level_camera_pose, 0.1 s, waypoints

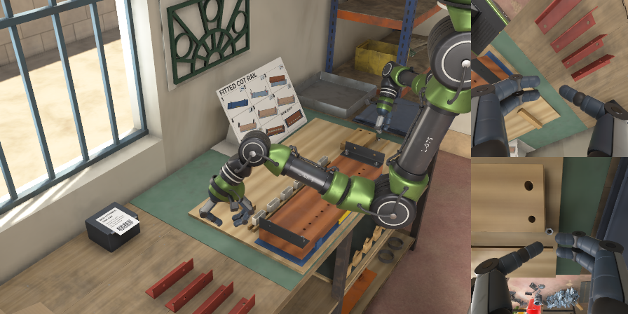R 558 982 1709, 0 100 0, 53 0 85, 16, tips 0 -17 130, 12 16 131, -12 16 131. L -37 838 987, 0 100 0, -98 0 -18, 26, tips 0 22 129, 12 -21 130, -12 -21 130. Base. Camera 1033, -1 54 84, 100 2 0
R639746677500600500553500585016t500500500i500500500m500500500 L491709497500600500402500482026t500500500i500500500m500500500 B500500500

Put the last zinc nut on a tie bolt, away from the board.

R639748678500600500541500591017t500499500i500501500 L491709497500600500402500482025
